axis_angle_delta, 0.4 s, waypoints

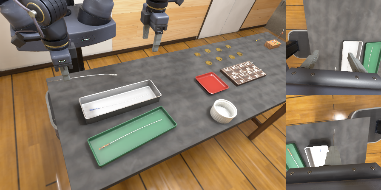R 473 -78 130, -1 0 -100, -100 2 1, 0. L 451 242 191, 0 0 -100, 100 -8 0, 80. Camera 952 -94 551, -55 38 -74, 45 88 12

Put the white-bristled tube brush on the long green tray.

right position: 2.3 0.9 0.0; rotation: 0.08 -0.97 0.25 2.0; gripper: 0.0
left position: 0.0 0.0 0.0
